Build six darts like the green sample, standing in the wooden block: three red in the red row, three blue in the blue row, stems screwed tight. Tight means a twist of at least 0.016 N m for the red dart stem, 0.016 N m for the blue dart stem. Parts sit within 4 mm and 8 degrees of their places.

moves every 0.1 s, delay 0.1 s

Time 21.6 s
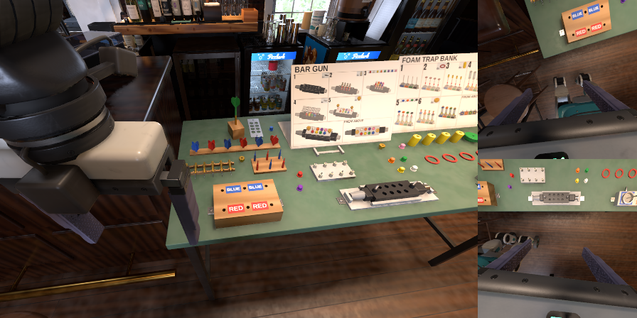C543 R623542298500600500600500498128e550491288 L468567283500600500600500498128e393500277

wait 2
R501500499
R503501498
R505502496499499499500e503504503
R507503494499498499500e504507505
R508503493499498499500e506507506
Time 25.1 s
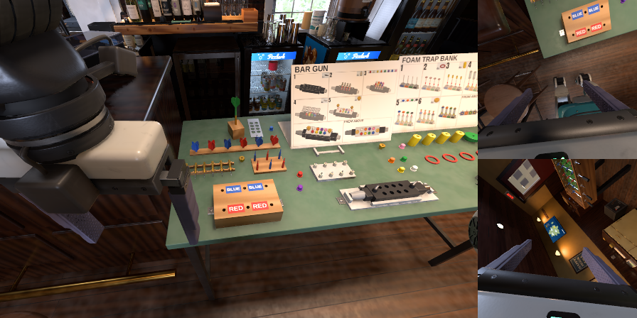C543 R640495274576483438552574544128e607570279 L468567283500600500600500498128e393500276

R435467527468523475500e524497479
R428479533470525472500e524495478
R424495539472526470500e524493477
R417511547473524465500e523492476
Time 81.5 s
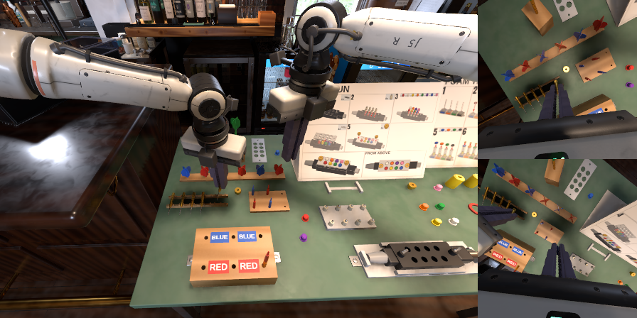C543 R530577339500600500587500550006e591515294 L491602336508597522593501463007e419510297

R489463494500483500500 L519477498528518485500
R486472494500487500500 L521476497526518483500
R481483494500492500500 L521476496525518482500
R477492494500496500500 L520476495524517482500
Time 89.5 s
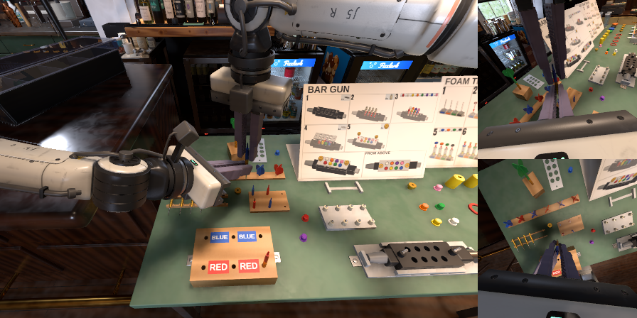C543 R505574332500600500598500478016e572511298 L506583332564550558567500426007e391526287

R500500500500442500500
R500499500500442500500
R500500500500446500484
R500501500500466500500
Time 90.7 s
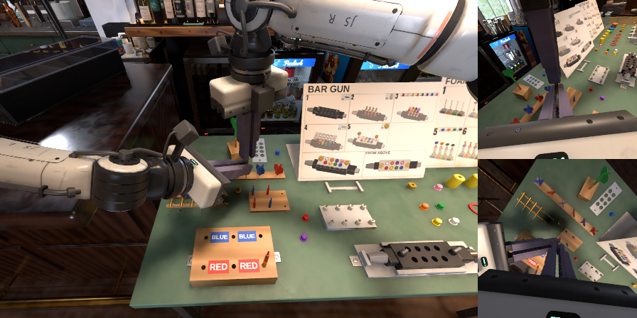C543 R505574332500600500588500547006e573514299 L506583332564550558567500426007e391526287

R500500500500558500500
R500500500500558500500
R500499500500559500500e498489496
R500499500500559500500
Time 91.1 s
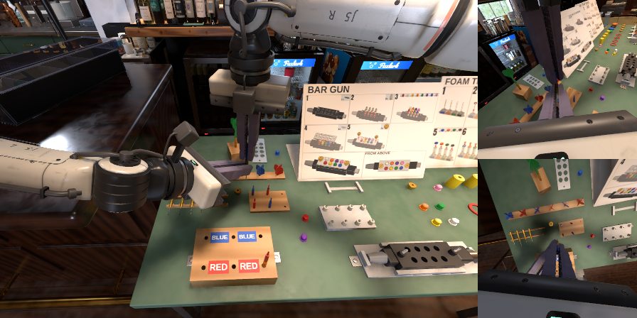C543 R505574332500600500587500450006e572509297 L506583332564550558567500426007e391526287

R500500500500558500500
R500500500500558500500
R500500500500559500500
R500500500501559500500e498488495
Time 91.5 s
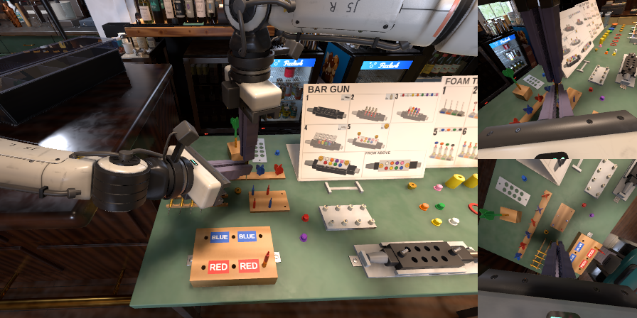C543 R505574332500600500515500401006e571506296 L506583332564550558567500426007e391526287

R500500500501558500500
R500500500500558500500
R500500500500558500500e495487494
R500500500500559500500
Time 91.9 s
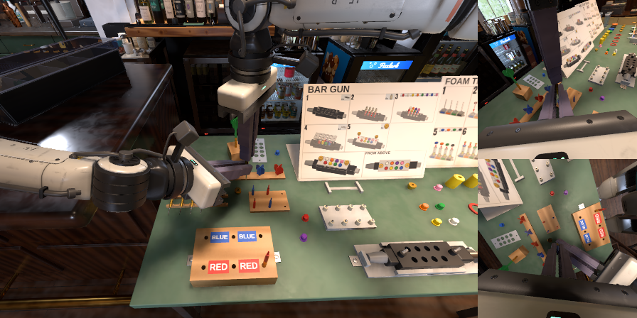C543 R505574332500600500433500426006e570501294 L506583332564550558567500426007e391526287

R500499500500559500500
R500500500500558499500
R500500500500558499500
R500500500500558500500e492485491
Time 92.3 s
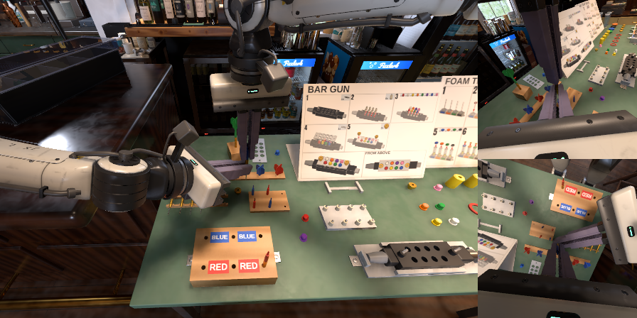C543 R505574332500600500400500506006e567496291 L506583332564550558567500426007e391526287

R500500500500558500500
R500500500500559499500
R500500500500559499500
R500500500500558500500
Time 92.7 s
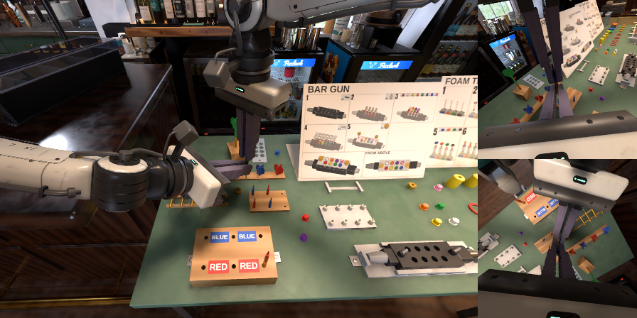C543 R505574332500600500443500582006e563490287 L506583332564550558567500426007e391526287

R500500500500554500500
R500500500500534500500
hold
hold
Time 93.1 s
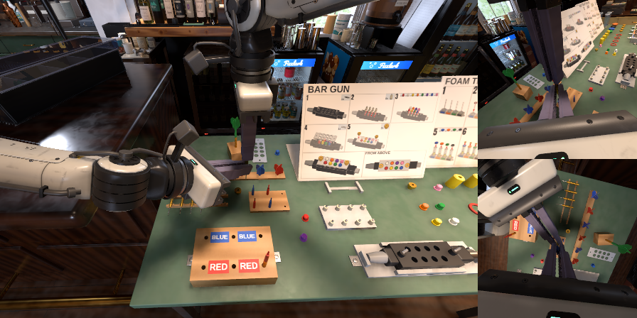C543 R505574332500600500492500600006e561487285 L506583333564550558567500426007e392526287

hold
R500500500500500500510
hold
hold
hold
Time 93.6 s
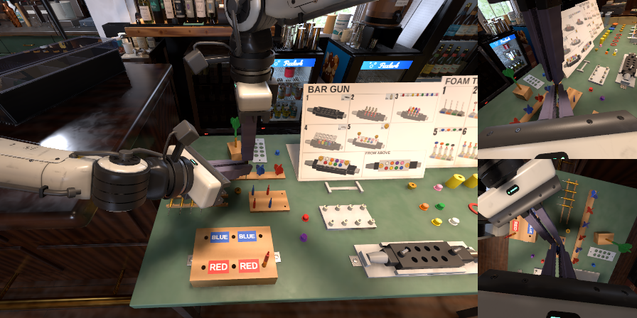C543 R505574332500600500492500600016e561487285 L506583332564550558567500426007e392526287

R500500500500487500500
R500500500500463500500
R500500500500447500500
R500500500500442500500e509510508
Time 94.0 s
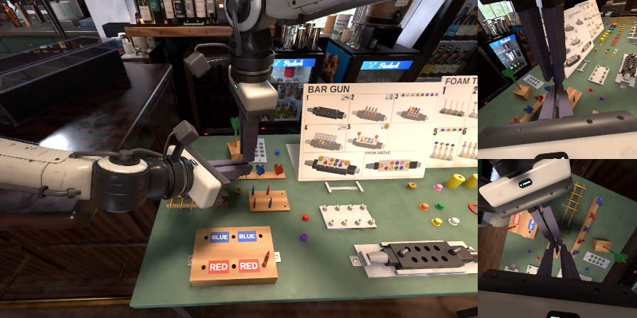C543 R505574332500600500466500594016e562488286 L506583332564550558567500426007e392526287

R500500500500441500500
R500500500500441500500
R500500500500442500500
R500500500500442500500
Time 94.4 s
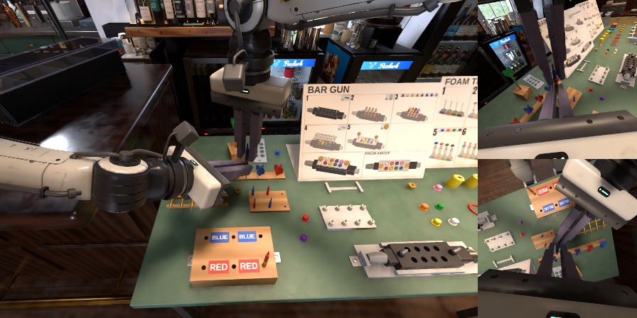C543 R505574332500600500402500521016e567496291 L506583332564550558567500426007e391526287

R500500500500442500500
R500500500500442500500e505510505
R500500500500441500500
R500500500500441500500
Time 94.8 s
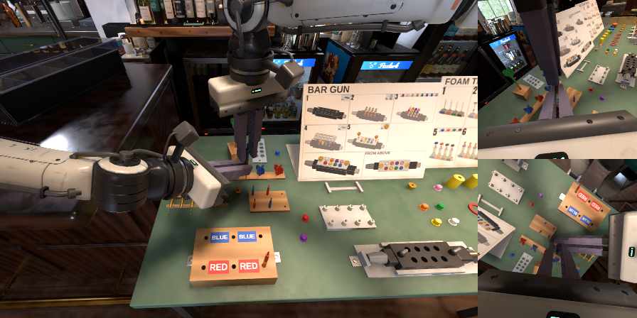C543 R505574332500600500422500437016e570501294 L506583332564550558567500426007e391526287

R500501500500442500500
R500501500500442500500e504509503
R500500500500441500500
R500500500500441500500
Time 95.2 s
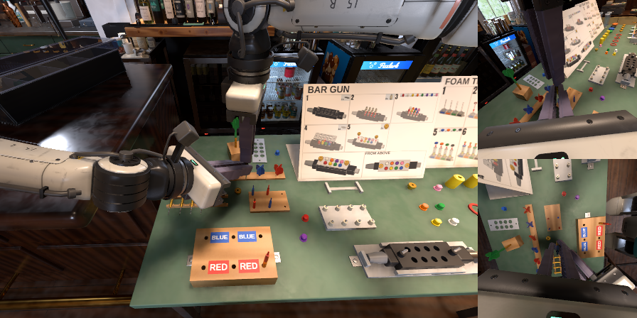C543 R505574332500600500500500400016e571505296 L506583332564550558567500426007e391526287

R500500500499442500500
R500500500499442500500
R500500500500442500500e501507503
R500500500500441500500
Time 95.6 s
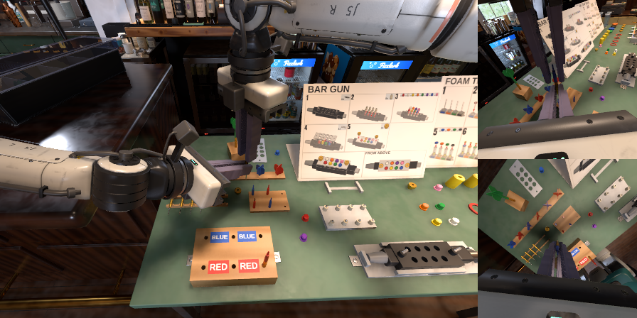C543 R505574332500600500578500438016e572510298 L506583332564550558567500426007e391526287

R500500500500441500500
R500501500500442500500
R500500500500442500500
R500500499500441500500e500504501
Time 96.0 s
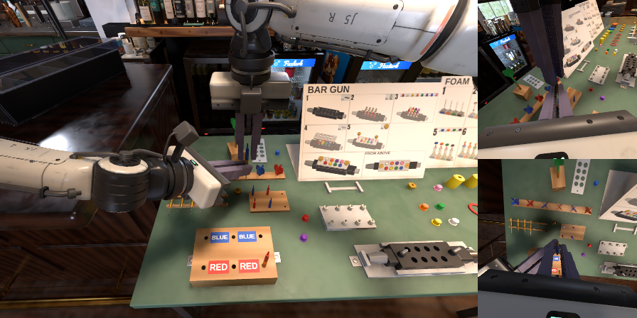C543 R505574332500600500598500522016e573514299 L506583332564550558567500426007e391526287

R500500500501455500484
R500500500501479500500
hold
hold
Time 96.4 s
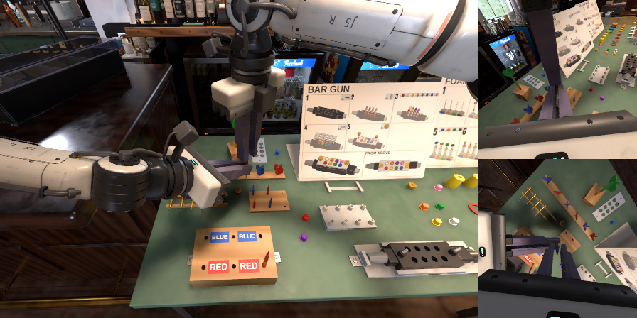C543 R505574332500600500573500568016e573515299 L506583332564550558567500426007e391526287

hold
hold
hold
hold
R500500500500513500500
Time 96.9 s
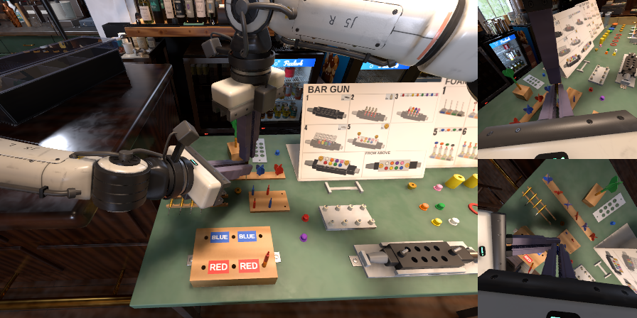C543 R505574332500600500573500568006e573515299 L506583332564550558567500426007e391526287

R500500500500537500500
R500500500500553500500
R500500500499557500500
R500500500499558500500
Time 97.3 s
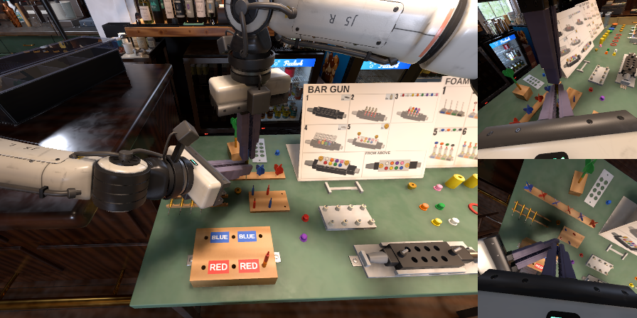C543 R505574332500600501597500526006e573513299 L506583332564550558567500426007e391526287

R500500500500559500500e499488496
R500500500500558500500
R500500500500558500500
R500500500500559500500
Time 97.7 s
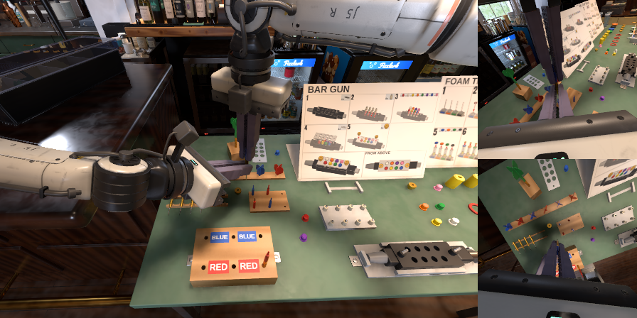C543 R505574332500600500574500433006e572509297 L506583332564550558567500426007e391526287

R500500500500558500500
R500500500500558500500
R500500500500559500500e496487495
R500500500500558500500
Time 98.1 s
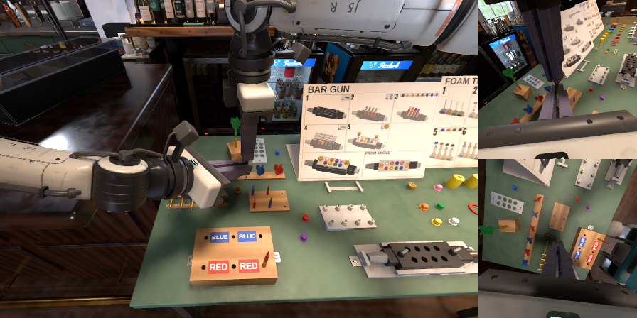C543 R505574332500600500494500400006e571504295 L506583332564550558567500426007e391526287

R500499500500558500500
R500500500500558500500
R500500500500558499500
R500500500500559499500e493486493
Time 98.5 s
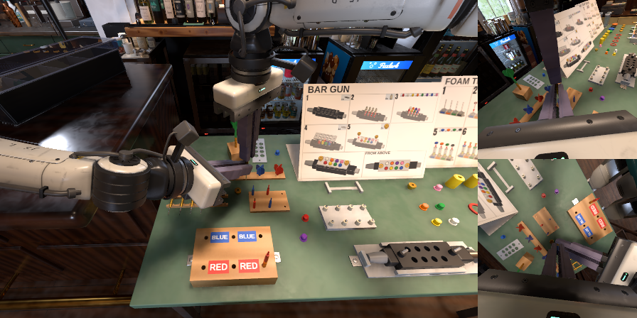C543 R505574332500600500418500442006e569500293 L506583332564550558567500426007e391526287

R500500500500559500500
R500500500501558500500
R500500500500558499500
R500500500500558500500e490486491
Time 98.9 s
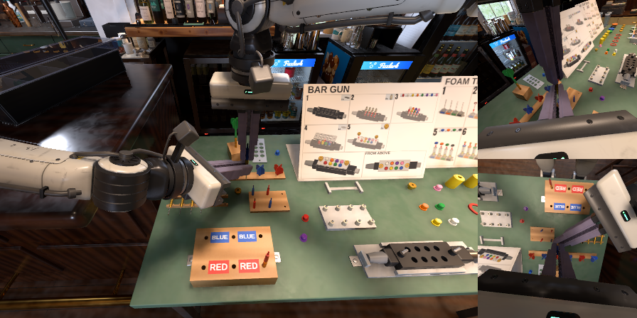C543 R505574332500600500404500528006e566494290 L506583332564550558567500426007e391526287

R500500500500558500500
R500499500500558500500
R500500500500559499500
R500500500500559499500
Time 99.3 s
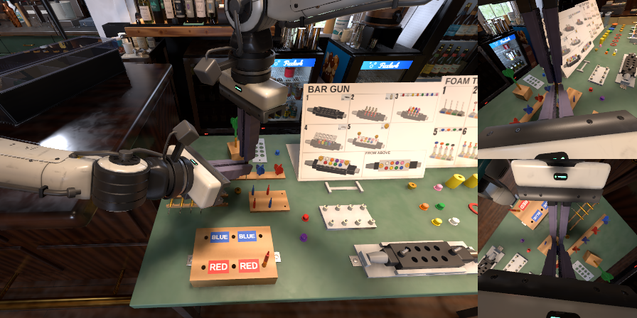C543 R505574332499600500461500592006e562488286 L506583333564550558567501426007e391526287

R500500500500558500500
R500500500500545500510
R500500500500521500500
hold
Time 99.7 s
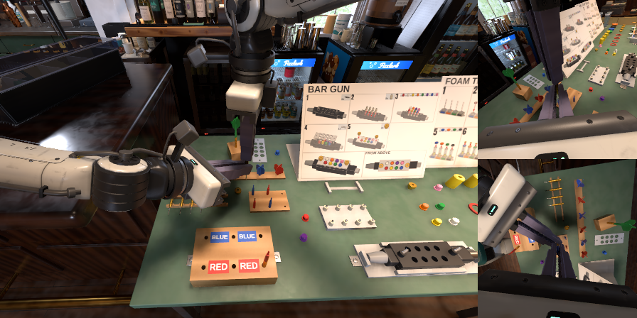C543 R505574332500600500534500594006e558485283 L506583332564550558567500426007e391526287

hold
hold
hold
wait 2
R500500500500476500500
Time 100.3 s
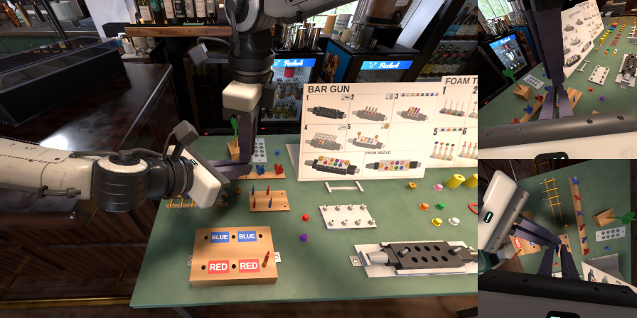C543 R505574332500600500534500594016e558485283 L506583332564550558567500426007e391526287

R500500500500451500500e509508508
R501500500500442500500
R500500500500441500500
R500500500500442500500
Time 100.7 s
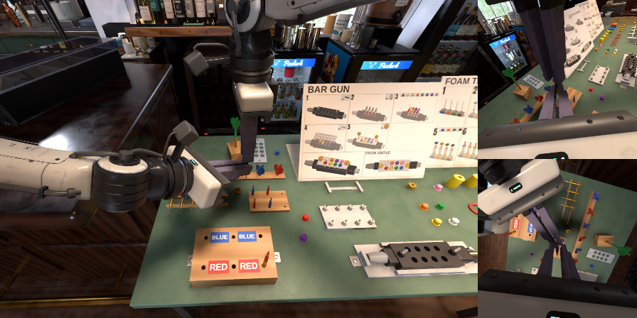C543 R505574332500600500465500594016e563489287 L506583332564550558567500426007e391526287

R500500500500442500500
R500500500500442500500
R500500500501442500500
R500500500500442500500e507511506
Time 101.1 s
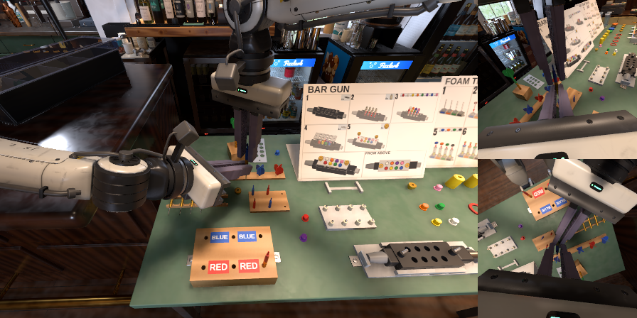C543 R505574332500600500409500542016e566494290 L506583332564550558567500426007e391526287

R500501500500441500500
R499500500500441500500
R500500500500442500500
R500500500500442500500e504510505
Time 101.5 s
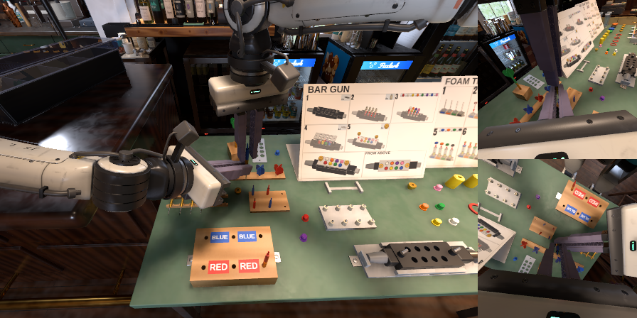C543 R505574332500600500416500446016e570501294 L506583332564550558567500426007e391526287

R500501500500442500500
R500500500500442500500
R500500500499442500500
R500500500499442500500e501508503
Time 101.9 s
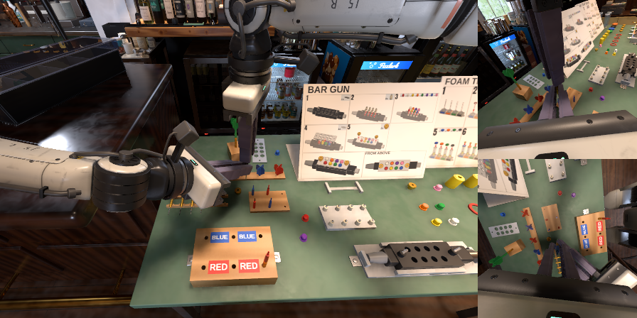C543 R505574332500600500489500401016e571506296 L506583332564550558567500426007e391526287

R500500500500441500500
R500500500500441500500
R500500500500442500500
R500500500500442500500
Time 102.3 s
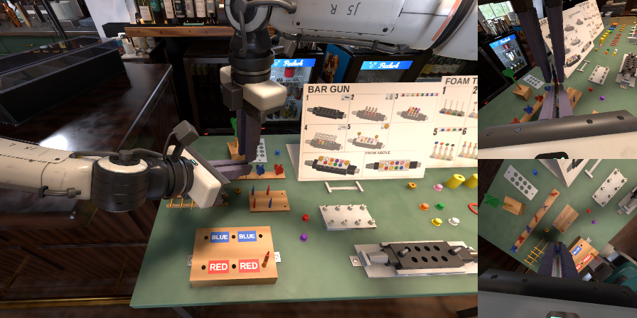C543 R505574332500600500571500430016e572510298 L506583332564550558567500426007e391526287

R500500500500442500500
R500501500500442500500e500505502
R500500500500441500500
R500500499500441500500
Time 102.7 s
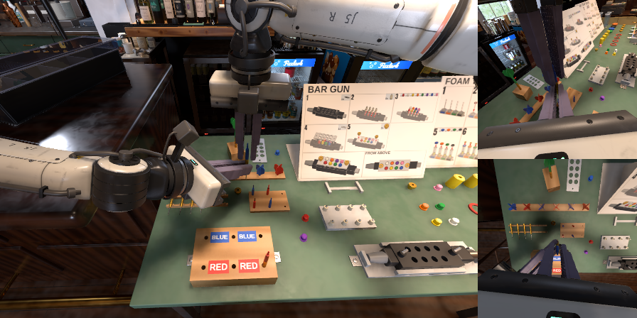C543 R505574332500600500599500511016e573513299 L506583332564550558567500426007e391526287

R500500500500446500484
R500500500501467500500
R500500500501489499500
R500500500500498499500
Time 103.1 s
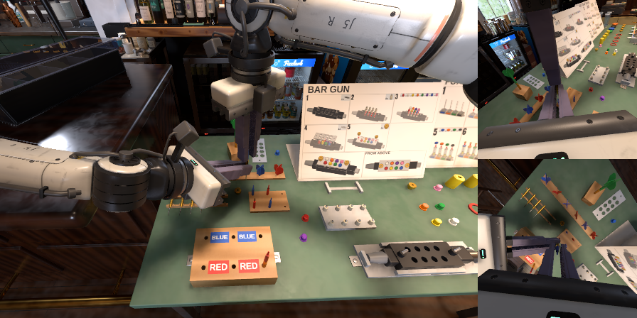C543 R505574332500600500574500568006e573515299 L506583332564550558567500426007e391526287

R500501500500504500500
R500501500500525500500
R500500500500547500500
R500500500500557500500e500490497
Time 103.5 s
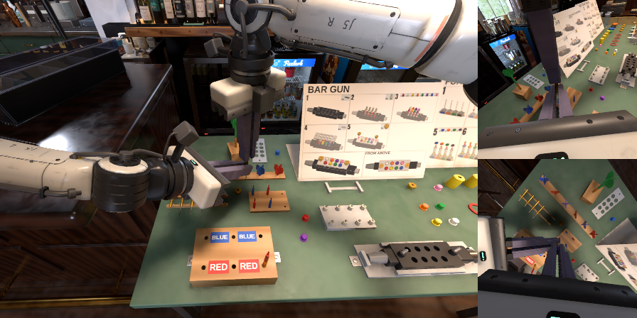C543 R505574332500600500588500547006e572514299 L506583332564550558567500426007e391526287

R500500500500558500500
R500500500500558500500
R500501500500559500500
R500500500500559500500
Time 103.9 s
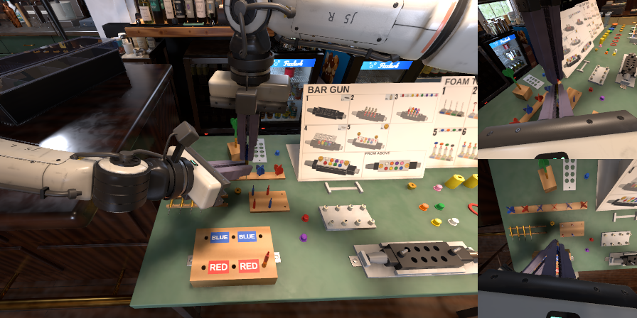C543 R505574332500600500592500461006e572511298 L506584332564550558567500426007e391526287

R500500500500558500500e498489496
R500500500500558500500
R500500500500558500500
R500500500500558500500
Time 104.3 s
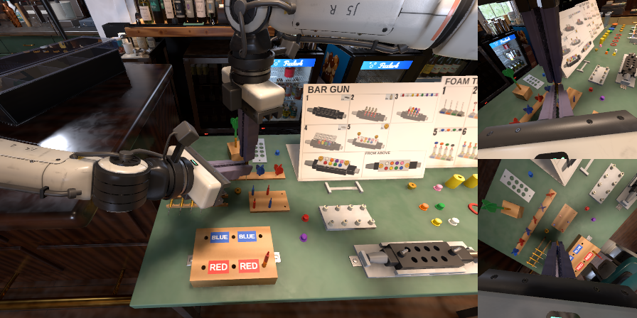C543 R505574332500600500527500404006e572507296 L506583332564550558567500426007e392526287

R500501500500559500500e497488495
R500500500500559500500
R500500500500558500500
R500500500500558500500
